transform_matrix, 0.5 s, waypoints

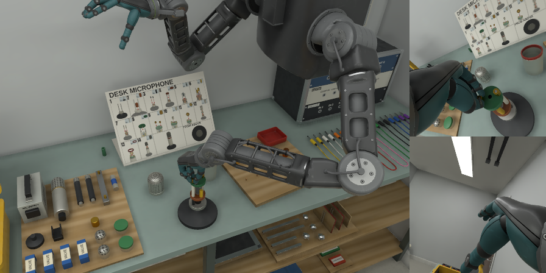R 583 -62 629, 76 31 -57, 61 -7 79, 96, tips 15 -12 123, 21 106 124, 4 106 125, -13 107 122. L 414 124 185, 0 1 -100, -42 91 1, 3, tips 14 -38 124, 24 -56 125, 6 -55 125, -10 -42 56. Base. Camera 734 885 1009, -33 -71 -62, -91 41 2
right matrix: -0.201 0.614 0.763 0.583 0.950 -0.069 0.306 -0.062 0.240 0.786 -0.569 0.629; gripper: 0.096; thumb: 0.015 -0.012 0.123; index: 0.021 0.106 0.124; middle: 0.004 0.106 0.125; ring: -0.013 0.107 0.122
left matrix: -0.909 -0.418 -0.002 0.414 -0.418 0.909 0.010 0.124 -0.003 0.010 -1.000 0.185; gripper: 0.003; thumb: 0.014 -0.038 0.124; index: 0.024 -0.056 0.125; middle: 0.006 -0.055 0.125; ring: -0.010 -0.042 0.056
base: 0.000 0.000 0.000

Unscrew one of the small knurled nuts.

right matrix: -0.201 0.614 0.764 0.583 0.950 -0.069 0.305 -0.062 0.239 0.787 -0.569 0.629
left matrix: -0.102 -0.995 0.008 0.413 -0.995 0.102 0.001 0.122 -0.002 -0.008 -1.000 0.186; gripper: 0.000; thumb: 0.017 -0.049 0.120; index: 0.023 -0.050 0.123; middle: 0.006 -0.051 0.123
